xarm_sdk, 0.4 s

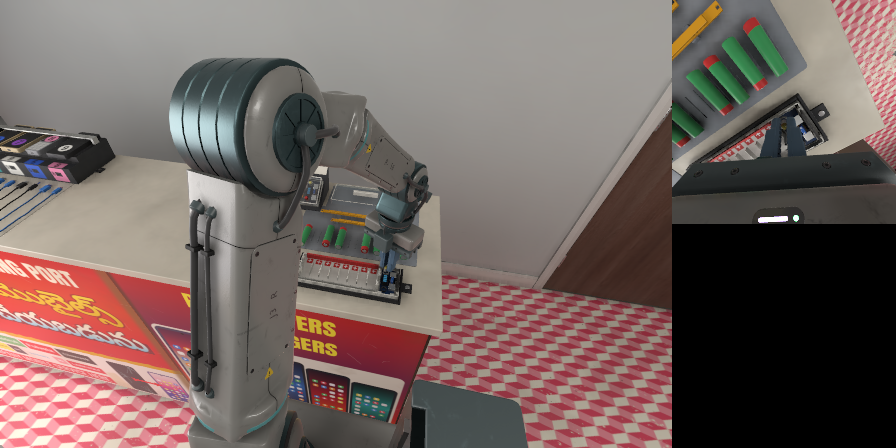R -68 -412 40, 0 0 -100, -87 49 0, 7. Base. Head -77 42. Camera -58 69 584, 16 -72 -68, -98 -22 0
arm.set_servo_cartesian([-67.9, -411.7, 39.5, 179.9, 0.2, -119.7])
arm.set_gripper_position(55)
base.move(0.0, 0.0, 0.0)
head.move(-77.4, 42.5)

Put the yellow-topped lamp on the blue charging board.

arm.set_servo_cartesian([-68.2, -411.0, 33.5, 179.9, 0.2, -119.7])
arm.set_gripper_position(0)
